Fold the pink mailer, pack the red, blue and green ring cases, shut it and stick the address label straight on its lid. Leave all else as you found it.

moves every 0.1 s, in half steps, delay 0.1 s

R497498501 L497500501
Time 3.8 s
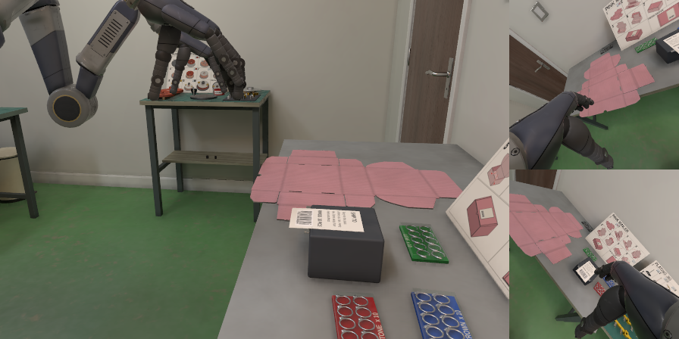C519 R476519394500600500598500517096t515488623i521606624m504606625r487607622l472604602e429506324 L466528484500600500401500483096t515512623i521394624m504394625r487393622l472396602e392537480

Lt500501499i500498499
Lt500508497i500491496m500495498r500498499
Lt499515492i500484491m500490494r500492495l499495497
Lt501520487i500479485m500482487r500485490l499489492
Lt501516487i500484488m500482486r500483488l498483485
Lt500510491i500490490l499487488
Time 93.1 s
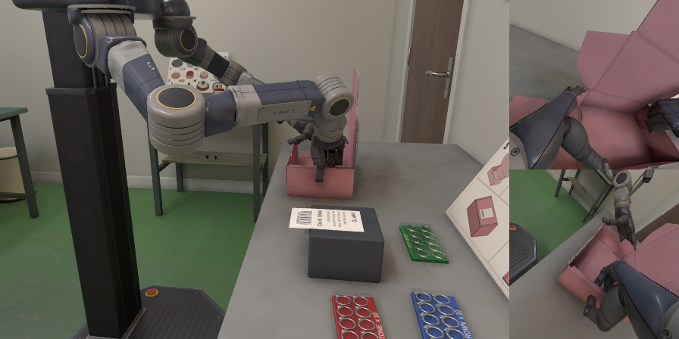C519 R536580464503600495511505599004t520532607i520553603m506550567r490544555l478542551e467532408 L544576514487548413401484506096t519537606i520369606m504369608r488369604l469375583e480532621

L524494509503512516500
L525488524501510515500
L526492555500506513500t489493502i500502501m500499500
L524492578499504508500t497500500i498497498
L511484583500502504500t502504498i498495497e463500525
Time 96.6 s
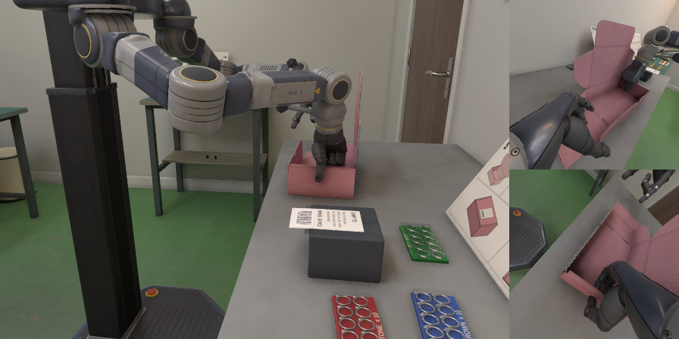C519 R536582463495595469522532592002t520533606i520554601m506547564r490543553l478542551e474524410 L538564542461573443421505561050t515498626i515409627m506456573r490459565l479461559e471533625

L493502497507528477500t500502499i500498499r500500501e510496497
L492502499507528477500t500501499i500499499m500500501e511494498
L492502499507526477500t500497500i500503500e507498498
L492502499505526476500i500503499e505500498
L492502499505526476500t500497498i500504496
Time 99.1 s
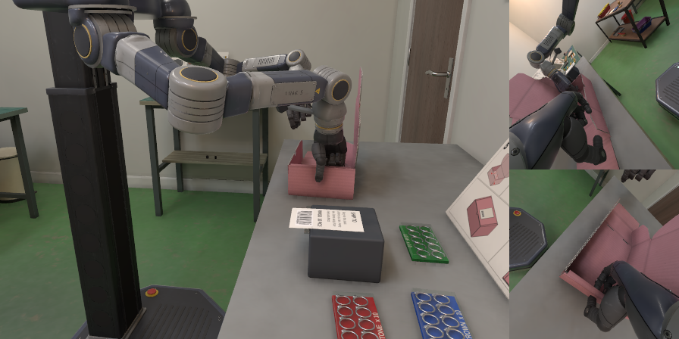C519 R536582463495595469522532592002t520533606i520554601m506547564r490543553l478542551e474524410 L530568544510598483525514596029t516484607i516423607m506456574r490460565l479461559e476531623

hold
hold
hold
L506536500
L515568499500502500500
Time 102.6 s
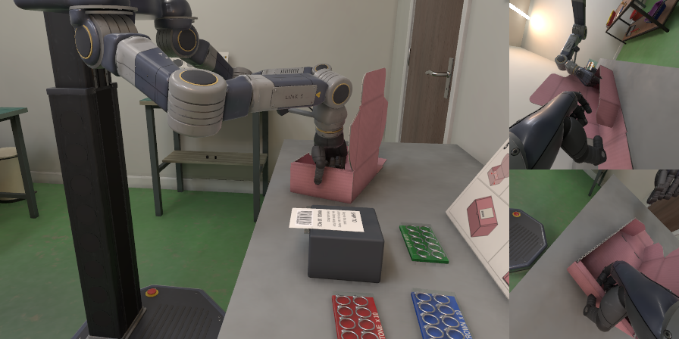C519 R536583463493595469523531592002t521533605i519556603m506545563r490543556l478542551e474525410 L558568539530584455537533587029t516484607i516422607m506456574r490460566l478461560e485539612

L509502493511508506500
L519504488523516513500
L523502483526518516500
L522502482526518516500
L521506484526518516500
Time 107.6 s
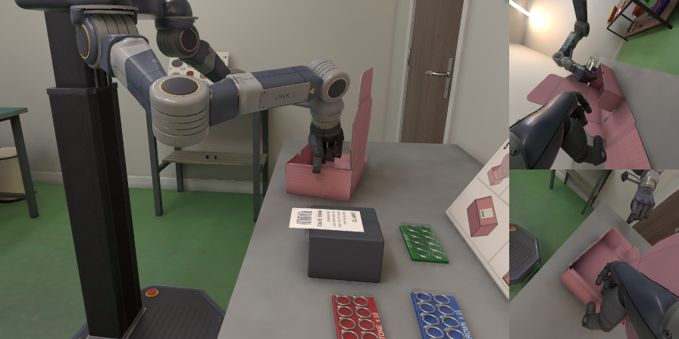C519 R534574464498599490520511597021t517522606i517572607m506544574r490540564l478540558e467528406 L555568539532584457534532588030t516484607i516422608m506456574r490460566l478461560e481541614

R503470537523500496500t500504499l501499501e500514506
R504492551514500497500t500503500r500500501l501499501
R505506555510500497500t500503501i500497501
R503516548509500499500t500502501i500496501
R503530533t500503500i500495500
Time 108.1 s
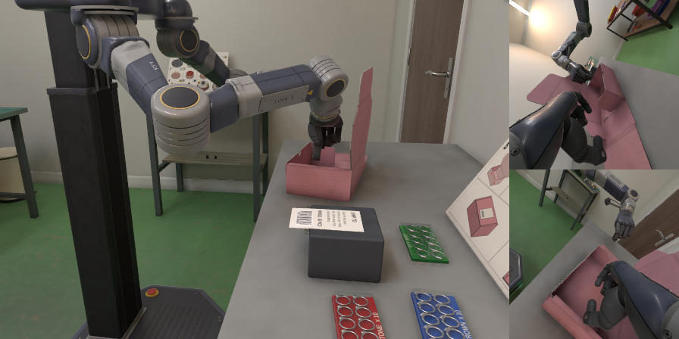C519 R535570477501600507520493598015t517526606i517568608m506544574r490540566l479539560e467532408 L555568539532584457534532588030t516484607i516422608m506456574r490460566l478461560e481541614

R500544522503500499500t501503500i501495500
R500552513t501503500i501495500e497522514
R500554511i500495500e498518512
R500546506t500503500i501495500
R497534501t500503500i501495500
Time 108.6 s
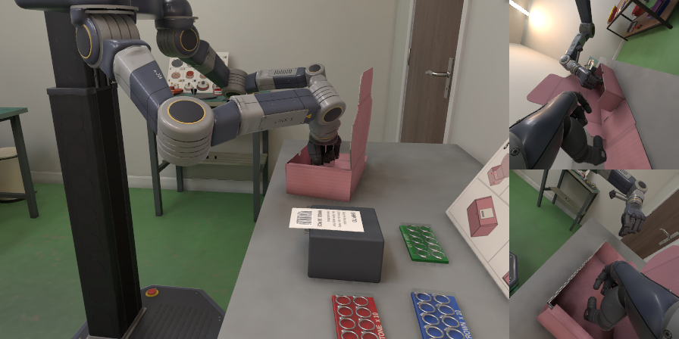C519 R536583482501600509520491598007t518530607i518560608m506544574r490540566l479539560e468537412 L555568539532584457534532588030t516484607i516422608m506456574r490460566l478461560e481540614

R498526499t500503500i501495500
R498522499t500503500i500495500
R498524499t500503500i500495500
R498528499t500503500
R498528499t500504499
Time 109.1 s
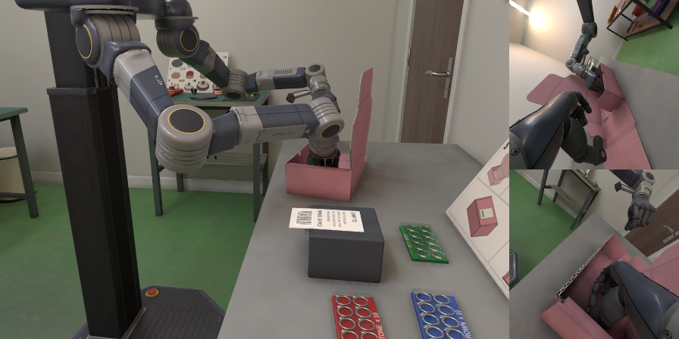C519 R536590482501600509520491598000t518536606i519553608m506544574r490540566l479539560e466541414 L555568539532584457534532588030t516484607i516422608m506456574r490460566l478461560e481541614

R497534497t500503501
R497536497i500499501
hold
Rt500501503
hold
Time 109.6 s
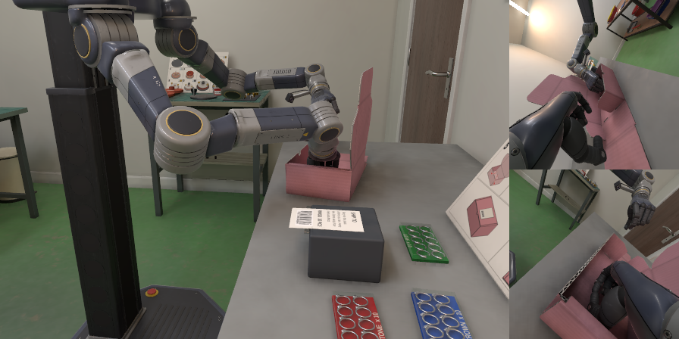C519 R537591482502599510520490597000t518539604i519552606m506544574r490540566l479539560e466542415 L554568539533584457534532588030t516484607i516422608m506456574r490460566l478461560e481540614

Rt500496503i499502502
Rt501502500i501496499m500500499r500500499l500500499
Rt501508497i501491496m500500497r500500497l500500497 L501498498
Rt502512495i502488494l501500497
Rm500500497r500500497
Rm500500497r500500497l501501497
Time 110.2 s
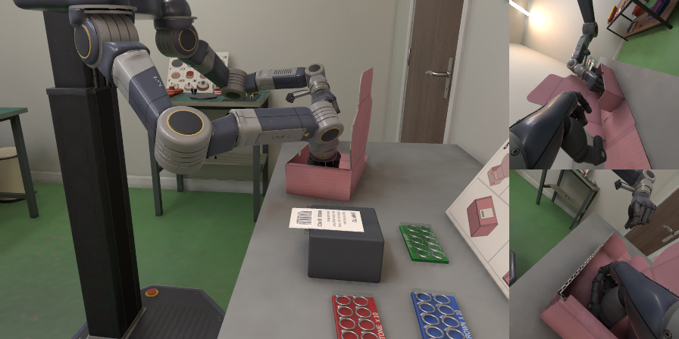C519 R537591482502600509521491597000t518540602i521551604m506544571r490540563l479539557e466542415 L554568539532584457534532588030t516484607i516422608m506456574r490460566l478461560e481541614

Rm500500497
Rm500500497r500500497l500500498
R496530499m500500497r500501497l500500498 L500500500
R494530500m500500497l500500498 L495500502 B502501498
R490530503497498501500m500500497r500501498l500501498 L490500505500498500500 B504503495
R488530504497496501500r500501498 L487500506 B506505492
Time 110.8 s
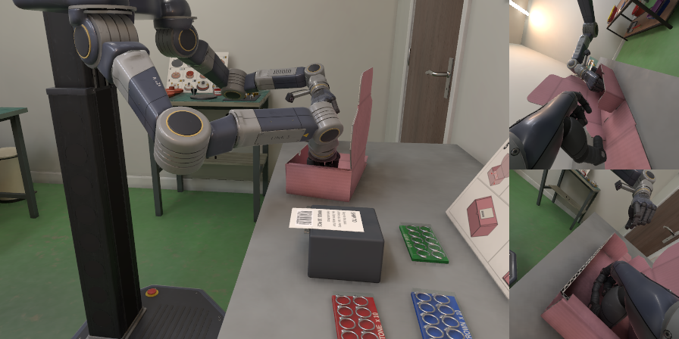C519 R536591482502600510520490597000t517541602i520551604m506544566r490540559l479540553e466543415 L554567539533584457534532588030t516484607i516422608m506456574r490460566l478461560e481541614

R485530505m500501498l500501499 L483500511499496502500 B507506490
R483530506497496501500r499501499l500501499e494506500 L479500511499494502500 B509507489
R480530507497494501500r499501499 L474502512500494500500 B510508487
R479530509497494501500 L472502513500496500500 B511509486
R479530509496494500500r500501499 L469500514500496500500e466506517 B511509485
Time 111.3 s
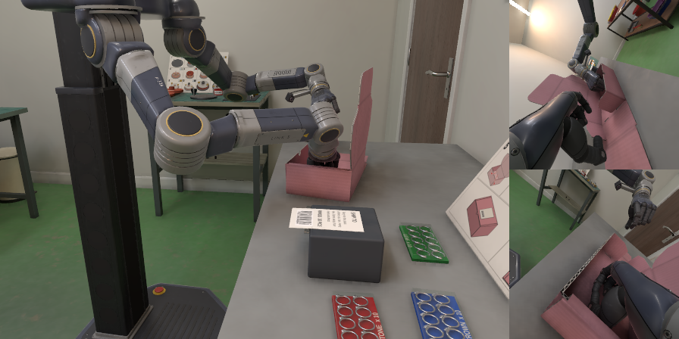C519 R536591482502599510520490597000t517540602i520551604m506545563r490542556l478541551e466543415 L554567539533584457534533588030t516484607i516422608m506456574r490460566l478461560e483544617

R479530509496494500500 L469500514500494500500 B512509485
R479530509497494501500 L470500512500494500500 B512509485
R480530507497494501500r500501500 L472500511501494503500 B511509485
R482530508497494501500 L474502512501494503500 B510509486
R483530506497494501500 L476500512500496500500 B509508488
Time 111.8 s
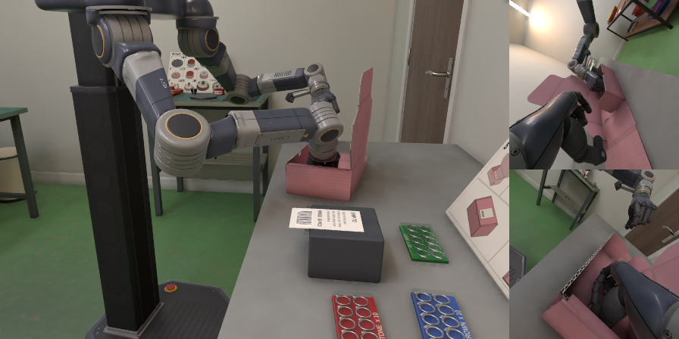C519 R536591482502599510520490597000t517540602i520551604m506545563r490543556l478541551e466544415 L554567538532584457534532588030t516484607i516422608m506456574r490460566l478461560e486546621

R485530505 L479500509500496500500 B508506490
R488530504498498499500 L485500507 B507505491
R491530501498498499500 L488500504 B505504493
R494530500496498500500 B503502496
L498500499500498500500
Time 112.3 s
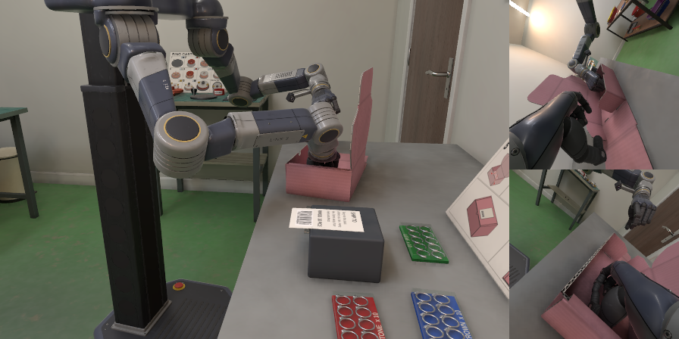C519 R536591482502599510521489597000t517541602i520551604m506545563r490543556l478541551e465545416 L554567538532584456535532588030t516484607i516422608m506456574r490460566l478461560e488548622

hold
hold
hold
R501502498500500500500 L507504498499502502500
R501508498 L541516494500510513500
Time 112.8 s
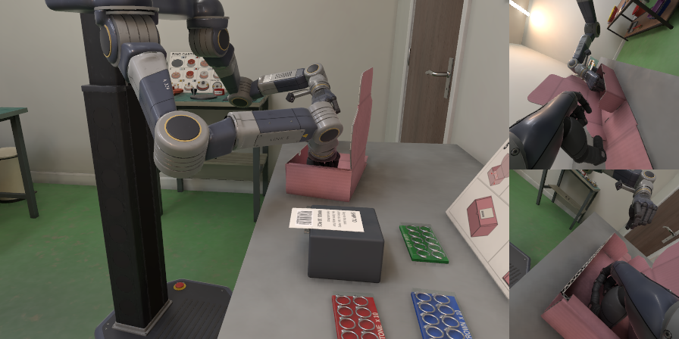C519 R536591482502600510520490597000t517540602i520551604m506545563r490543556l478541551e466545416 L554567538532584457534533588030t516484607i516422608m506456574r490460566l478461560e488549622

R502516501t502512494i502488493 L573528489500518523500
L581530488499520525500
R498518499 L577530488498518523500e607458442
L567530487499514521500
L556528487498510516500
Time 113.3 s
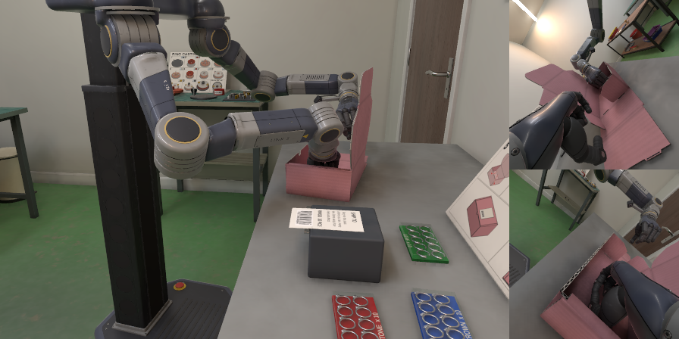C519 R537591482502599511520489597000t517541603i520551605m506545563r490543556l478541551e465545416 L571574535509587452540541582030t516484607i516422608m506456574r490460566l478461560e511541612

L547530488499510515500
L537528482500508511500
L513526466
L490522460501500492500
L473512475502498477500e465528542
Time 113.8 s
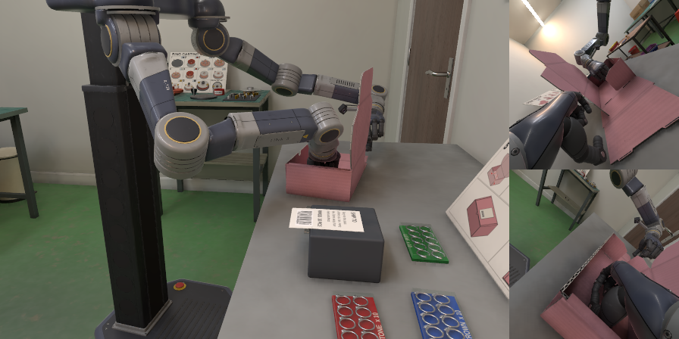C519 R537591482502599511520489597000t517541603i520551605m506545563r490543556l478541551e465545416 L581581529495587451542547578030t516484607i516422608m506456574r490460566l478461560e527535593

L467500490501496468500i500500499e448528564
L465494495498494465500
L469492492499494463500
L467494485503492465500
L462494475508490469500
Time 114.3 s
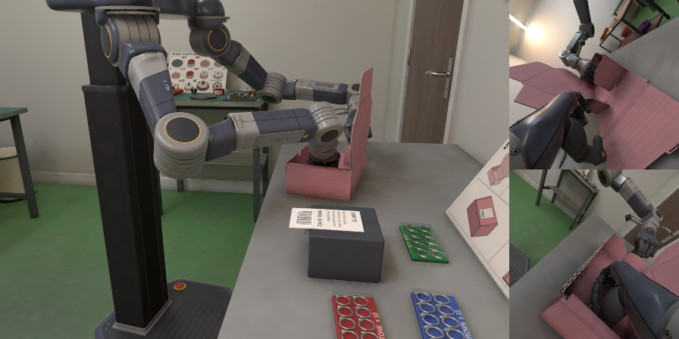C519 R537591482502599511520489597000t517541603i520551605m506545563r490543556l478541551e465545416 L574582525521585452550533580029t516484607i516422607m506456574r490460566l478461560e514544606

L462492458512490475500e469510520
L465492444512488479500e489500511
L478494438509490482500i500500501e507498498
L493496440504494484500e518498486
L511498449500498489500e524496477
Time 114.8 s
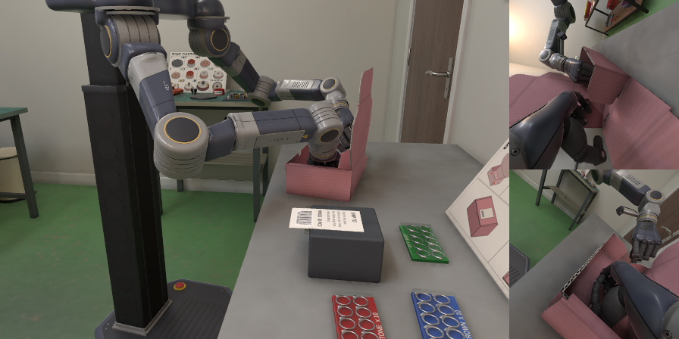C519 R537591482502599511520489597000t517541603i520551605m506545563r490543556l478541551e465545416 L566580514546581463547513587029t516484607i516422607m506456574r490460566l478461560e507547611

L523498457499498491500
L527500463497498492500
L520498475498500495500i500499500
L496490509499500502500
L477482543502500507500
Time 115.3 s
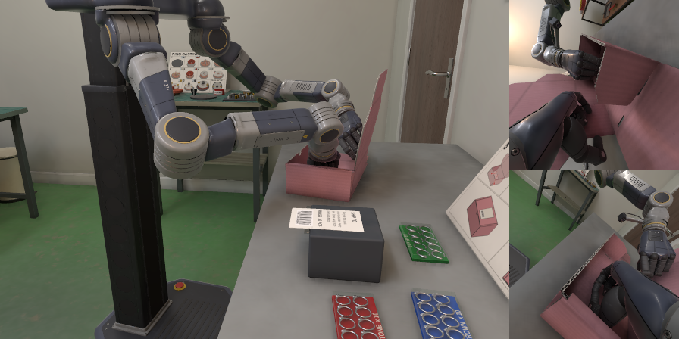C519 R537591482503599511521489597000t517541603i520551605m506545563r490543556l478541551e465545416 L571579502552577463547511588029t516484607i516423608m506456574r490460566l479461560e513546604

L469478559503500508500
L475472561505500510500e480480542
L489456562506502517500e499464536
L501450560509502522500e515454527
L506468553514500526500
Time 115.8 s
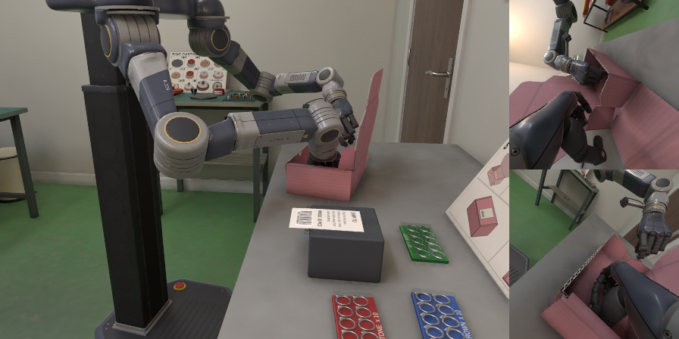C519 R537591482503599511521489597000t517541603i520551605m506545563r490543556l478541551e465545416 L565571517545582465546512588030t516484607i516422608m506456574r490460566l479461560e508542614

L505488544517500530500
L504498540518500532500
L503502537518498532500
L501502537518498530500
L503502537517500530500e527464491
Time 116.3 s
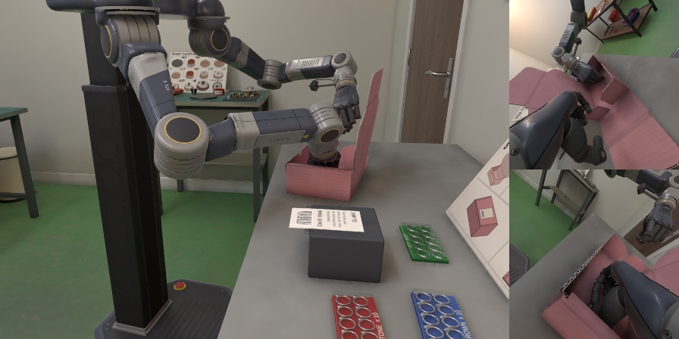C519 R537591482502599511521489597000t517541603i520551605m506545563r490543556l478541551e465545416 L566568530520596478542511590030t516484607i516422608m506456574r490460566l479461560e515532615

L503502537517500530500
L503502533515498527500
L502502518509498516500
hold
L498500499
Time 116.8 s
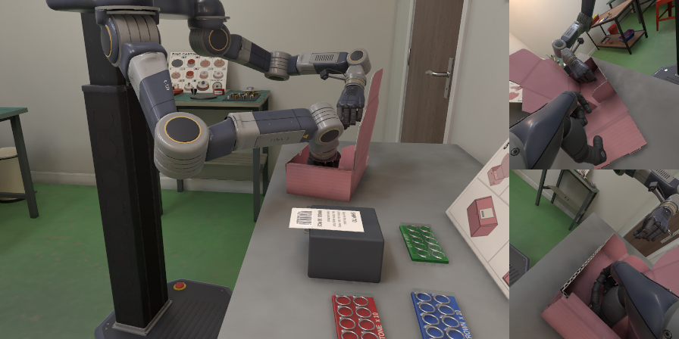C519 R537591482502599511521489597000t517541603i520551605m506545563r490543556l478541551e465545416 L566569540497600492539509592030t516484607i516422608m506456574r490460566l479461560e521525613

hold
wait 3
L497500501
hold
L500500500
hold
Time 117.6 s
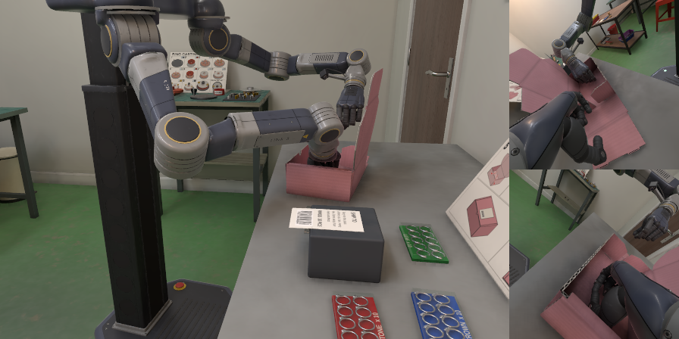C519 R537591482503599511521489597000t517541603i520551605m506545563r490543556l478541551e465545416 L565569540496600492539509592030t516484607i516422608m506456574r490460566l479461560e520525613

R498516499
R498500499t502510496i502491495m500500501r500499501l500500501
R498478499t501502500i500500499m500498504r500500503l500500503
R500452500t501494502i499508501m500497507r500498505l501498507e511476487
R498434499t501492503i499510502m500499506r500498508l500498504
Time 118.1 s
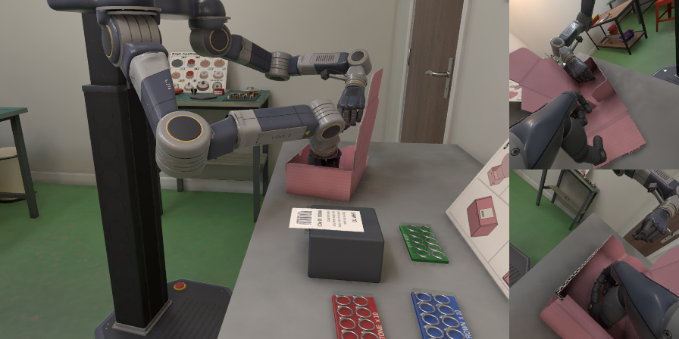C519 R537588482502599510520490597000t517541604i519552606m506543565r490543558l478541553e466544416 L566569540496600492539509592030t516484607i516422608m506456574r490460566l479461560e521525613

R498430499i499507502m500500504l500499502
R500432500t500497501m500500502r500499504l500500502
R500438496497502501500t499497500i499503500m500500502
R498444489495504502500t500499500i500501500m500500502r500500501e514462486
R492460476488508504500t500495500i499504500m500500502l501500501
